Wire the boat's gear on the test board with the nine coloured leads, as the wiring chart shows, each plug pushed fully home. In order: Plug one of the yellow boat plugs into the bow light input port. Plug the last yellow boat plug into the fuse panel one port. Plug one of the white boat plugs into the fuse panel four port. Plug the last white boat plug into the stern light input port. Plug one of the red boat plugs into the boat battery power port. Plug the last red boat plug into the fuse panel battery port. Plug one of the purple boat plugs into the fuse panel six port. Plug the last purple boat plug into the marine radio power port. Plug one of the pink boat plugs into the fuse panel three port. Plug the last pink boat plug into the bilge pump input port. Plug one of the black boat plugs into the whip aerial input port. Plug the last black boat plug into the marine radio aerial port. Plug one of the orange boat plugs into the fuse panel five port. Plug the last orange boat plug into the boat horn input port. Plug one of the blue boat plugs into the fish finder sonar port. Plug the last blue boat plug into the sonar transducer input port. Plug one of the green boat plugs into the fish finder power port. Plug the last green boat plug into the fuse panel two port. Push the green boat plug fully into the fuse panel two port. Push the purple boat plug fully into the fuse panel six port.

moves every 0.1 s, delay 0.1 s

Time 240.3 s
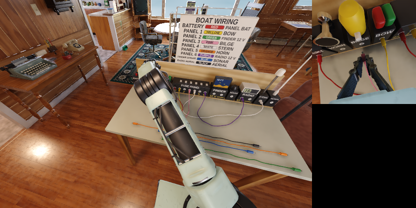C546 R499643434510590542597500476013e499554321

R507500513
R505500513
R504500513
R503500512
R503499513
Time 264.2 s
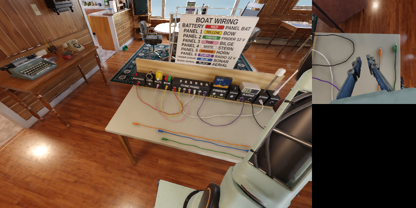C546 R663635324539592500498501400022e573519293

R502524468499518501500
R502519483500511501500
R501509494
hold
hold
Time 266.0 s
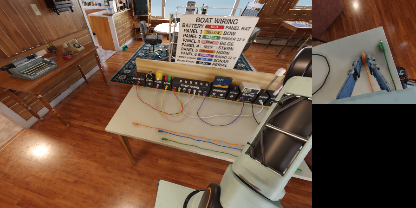C546 R668654312536593490475499403022e581529300

R500500500500500500486
hold
hold
hold
hold
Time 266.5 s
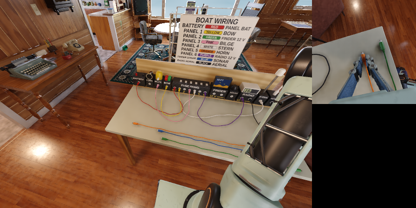C546 R668654312536593490475499403013e581529300

hold
R500497501500499500500
R499485507500497500500
R496472515500493500500
R486464528500488500500
R474464539500484500500
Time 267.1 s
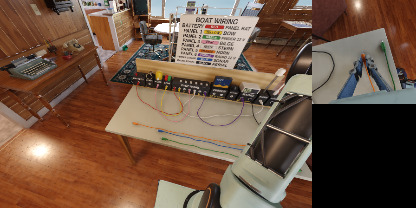C546 R667645316537593493482500402013e576523296

R464470546500481500500
R459476549500479500500
R456482549500478500500
R454487549500478501500
R454491549500477501500
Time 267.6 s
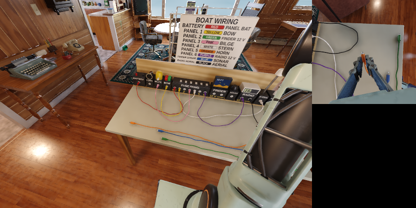C546 R646631341537592507520500402013e563515292

R453493550500476501500
R453495548500476500500
R453497548500476500500
R452500549501476501500
R453502548501477501500
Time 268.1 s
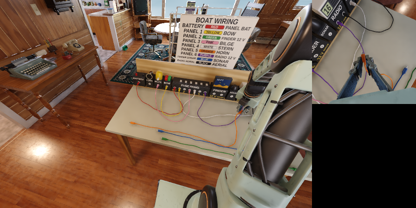C546 R620628368531593522560499420013e558514293

R453503549500477501500
R453505549500477500500
R453509549501478500500
R455512549501479500500
R459516548500480501500
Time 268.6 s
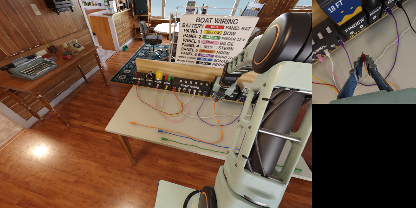C546 R595632394518593532588499452013e557520303

R464521546501482501500
R477523536501487500500
R490521524501492500500
R498513512501496501500
hold
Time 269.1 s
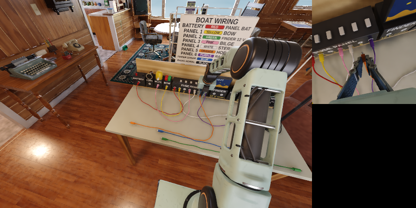C546 R581642413509593535597500475013e560532314

hold
hold
R503500505
R505499511
R506499513
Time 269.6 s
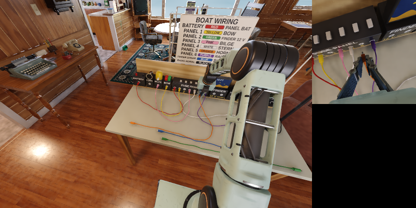C546 R582642415509593536597500476013e561534316

R505499513
R505499513
R504499513501500499500
R503500513
R503499514
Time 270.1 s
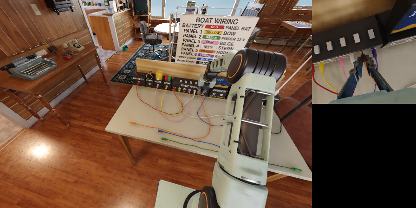C546 R584642421509593535597500476013e562539320

R503498513
R502498508
R501498504
R500498501
R500498500
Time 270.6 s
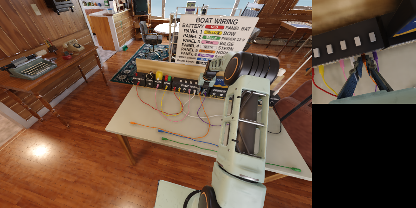C546 R585642423509593535597500476013e562540320

hold
hold
R500498501500500500514
R500498501500500500509
hold
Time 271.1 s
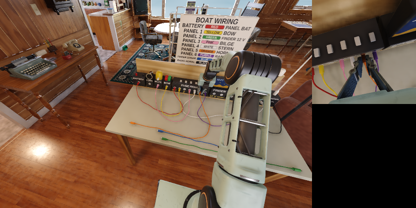C546 R585642423509593536597500476019e562539320

hold
R499499498
R496488493500498500500
R490477486501495500500
R474474477501490501500
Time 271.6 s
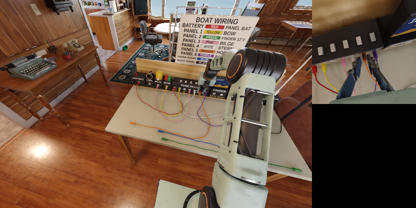C546 R582637420508593537598500479022e562534316

R458479470501485501500
R448486467501481501500
R444491467501479501500
R444495468500478501500
R442497468500477502500
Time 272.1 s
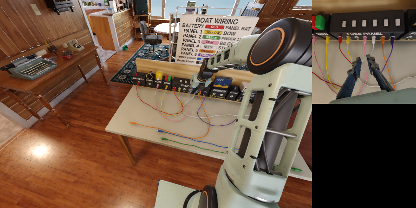C546 R556629403494591540599501514022e559519300

R443499469501477502500e506489482
R442501469501476502500e507492485
R442502470501476501500e505495490
R442503470501476501500e505498494
R442505470501475502500e505500498
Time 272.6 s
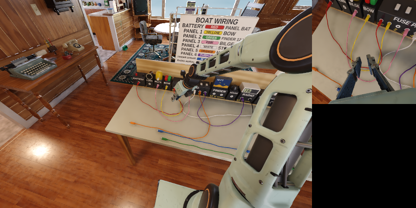C546 R525629386476590536584501554022e560514292

R442506470501475502500e504503502
R442507471501476502500
R441508470501477502500
R442509472501478502500
R442512472501478502500
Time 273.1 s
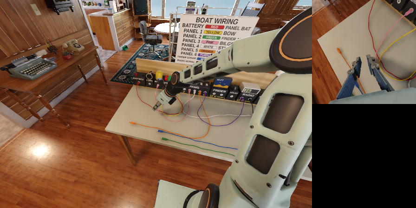C546 R493633369460589524552501585022e560516296

R445515474501480501500
R448518476501482501500
R462519484501487501500
R476518490500491501500
R488511496500495501500
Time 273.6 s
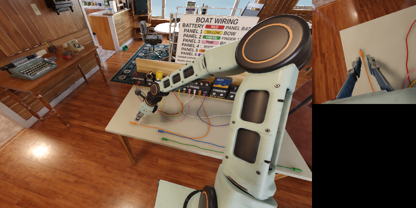C546 R470642358454588512525500597022e553523307

hold
hold
hold
R495512500
R489523501
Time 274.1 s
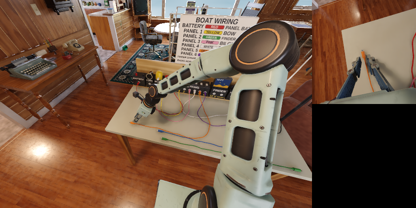C546 R468645358453587512524500597022e552525310

R488524502
R491517502
R495509501
hold
hold
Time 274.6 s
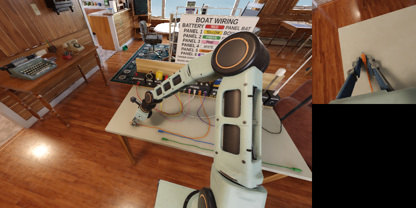C546 R464653359453587511524500597022e548530315

R501500500500500500486
hold
R500500500
hold
R500498502
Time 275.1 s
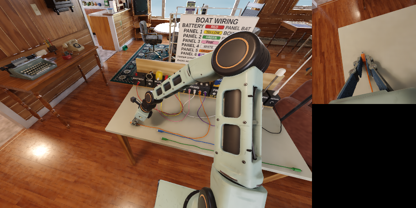C546 R464653359453587511524500597013e548530315

R502486507500505500500
R504473515500510501500
R506467527499517502500
R509468539498523503500
R510474545498527503500
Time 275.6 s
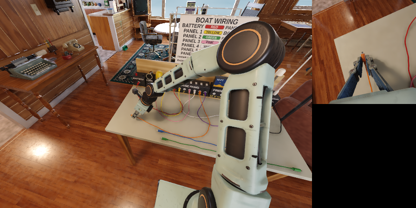C546 R467640370455587521547503588013e546523308

R510480546499527503500
R509485546499527503500
R510490545499527502500
R510493545499527502500
R510495545500527502500
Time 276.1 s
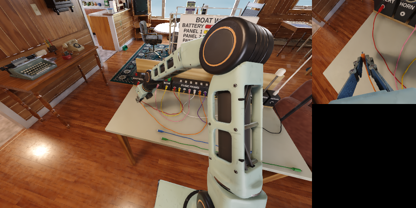C546 R472633395466586538583509554013e533522307

R510498545500527503500
R510500547499528503500
R511504548499528502500
R510507548499527502500
R510512548500526502500
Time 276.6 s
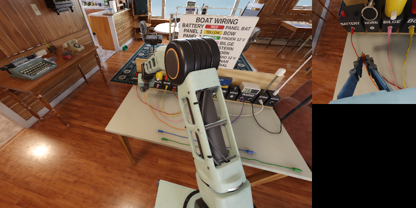C546 R478634421484586548599515506013e515533313

R511517547500525502500
R508521537500519501500
R505521524500512501500
R503514511501506501500
R502506503501502500500
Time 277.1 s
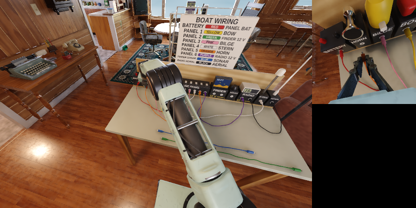C546 R481643437497586550595518476013e506551323

R501501500
hold
hold
hold
R503500505
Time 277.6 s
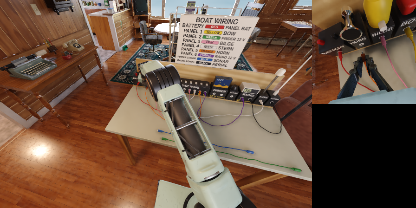C546 R481643438497586551596517476013e506552323

R506499510
R506499512
R505500512
R504500513
R504500513
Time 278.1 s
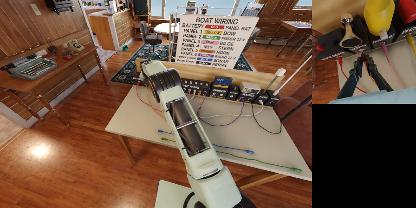C546 R484643444497586550596517476013e508558327

R502499513
R503499514
R503499512
hold
R502499504
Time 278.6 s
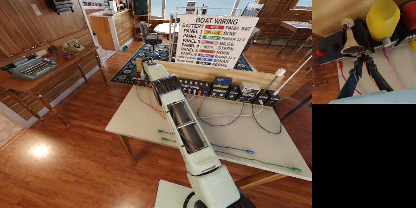C546 R485643447497587549596517476013e510564330

R501499501
R501499500
hold
hold
R501499501500500500514
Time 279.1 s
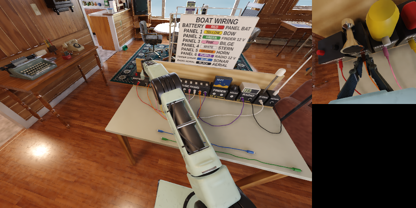C546 R485643446497586550596517476013e509561329

R501499501500500500509
hold
hold
R500498498
R501487489501498499500
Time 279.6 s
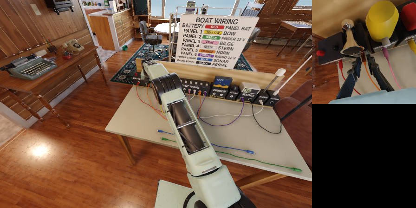C546 R485642446497586550596517476022e510561329

R504476478500494499500
R508474463500487498500
R514481452499482497500
R516486443499477497500
R518489438499474496500
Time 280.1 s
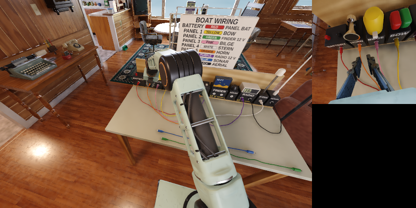C546 R490631425487586549599513503022e520532315

R518494437498472495500
R517497437498471495500
R518499440498472496500
R518501440498471496500
R518503440497471496500
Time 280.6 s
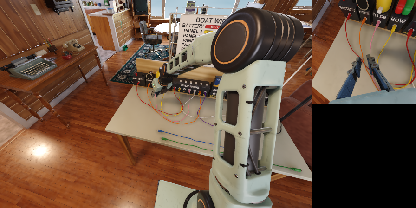C546 R500629392472588538585505552022e544516299

R517505440497471496500
R517507438498471496500
R517509438498472496500
R517513438498473496500
R517518438498474496500
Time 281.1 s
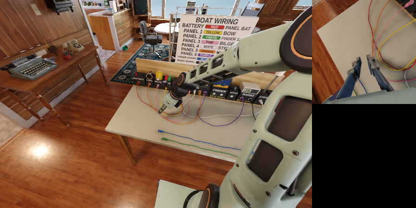C546 R509634358464591520548500588022e559510285

R512521452498479497500
R506523468498485498500
R501517485499492499500
hold
R501501499499499500500
